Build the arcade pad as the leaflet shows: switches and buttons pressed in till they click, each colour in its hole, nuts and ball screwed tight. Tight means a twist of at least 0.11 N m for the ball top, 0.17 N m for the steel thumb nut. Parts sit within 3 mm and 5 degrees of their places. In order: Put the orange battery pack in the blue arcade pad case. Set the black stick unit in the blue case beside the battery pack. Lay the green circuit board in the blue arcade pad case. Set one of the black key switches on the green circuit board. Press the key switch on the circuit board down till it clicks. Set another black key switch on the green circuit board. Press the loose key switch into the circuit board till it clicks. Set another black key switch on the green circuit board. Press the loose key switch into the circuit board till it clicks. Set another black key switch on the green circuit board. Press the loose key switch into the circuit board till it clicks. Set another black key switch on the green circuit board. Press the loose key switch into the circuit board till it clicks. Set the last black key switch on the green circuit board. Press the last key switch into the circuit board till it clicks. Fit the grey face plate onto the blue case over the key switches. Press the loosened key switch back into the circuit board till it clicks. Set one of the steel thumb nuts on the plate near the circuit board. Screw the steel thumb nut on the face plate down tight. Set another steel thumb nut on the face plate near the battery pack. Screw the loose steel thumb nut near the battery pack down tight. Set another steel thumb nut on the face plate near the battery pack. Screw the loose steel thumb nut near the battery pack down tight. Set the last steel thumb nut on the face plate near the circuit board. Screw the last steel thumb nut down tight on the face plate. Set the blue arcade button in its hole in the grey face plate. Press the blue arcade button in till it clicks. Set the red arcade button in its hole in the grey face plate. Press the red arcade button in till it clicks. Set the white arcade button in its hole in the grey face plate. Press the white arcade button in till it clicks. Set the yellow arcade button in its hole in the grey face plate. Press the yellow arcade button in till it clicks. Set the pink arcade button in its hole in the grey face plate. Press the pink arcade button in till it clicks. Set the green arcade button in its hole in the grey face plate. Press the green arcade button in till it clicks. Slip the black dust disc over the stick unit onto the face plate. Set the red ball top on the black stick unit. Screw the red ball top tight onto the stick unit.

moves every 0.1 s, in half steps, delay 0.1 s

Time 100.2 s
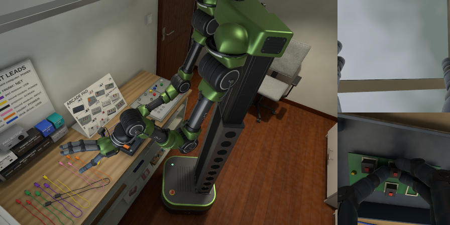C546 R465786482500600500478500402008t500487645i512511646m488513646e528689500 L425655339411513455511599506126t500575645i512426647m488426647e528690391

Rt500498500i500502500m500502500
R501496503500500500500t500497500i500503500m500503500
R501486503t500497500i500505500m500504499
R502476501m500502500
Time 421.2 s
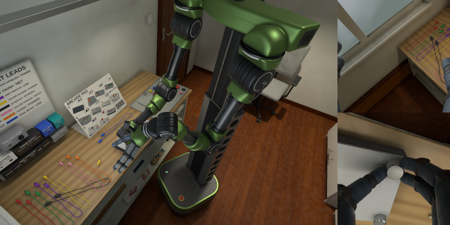C546 R452779436498600495475495403016t500483645i512516646m488515646e504688478 L457665352427553456470534589126t500575645i512425647m488426646e557690391

R504498500497654496500
R504500497497656496500
R504500497497656496500
R502500496496656498500
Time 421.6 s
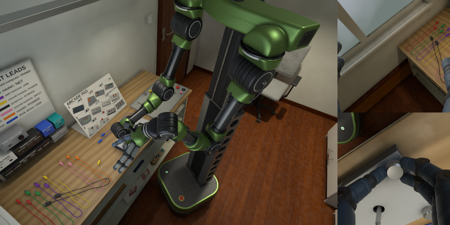C546 R452779436495600497411494454016t500483645i512516646m488515646e501687479 L457665352427553456470534589126t500575645i512425647m488426646e557690391

R502498496496656498500
R502498496496658500500
R500500496496658500500
R499500497496658500500
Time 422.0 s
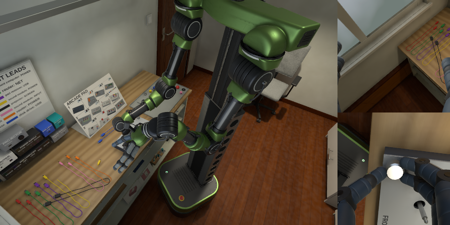C546 R452779435494600502407494535016t500483645i512516646m488515646e505690485 L457665352427553456470534589126t500575645i512425647m488426646e557690391

R497498496496658500500
R496498498496656500500
R496498498496654503500
R498498499496648503500
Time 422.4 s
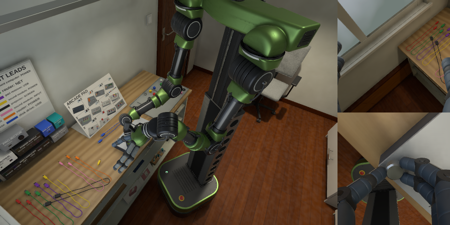C546 R452779435498600505465494593016t500483645i512516646m488515646e515692492 L457665352427553456470534589126t500575645i512425647m488426646e557690391

R498498499496612505500
R498498499494568504500
hold
hold
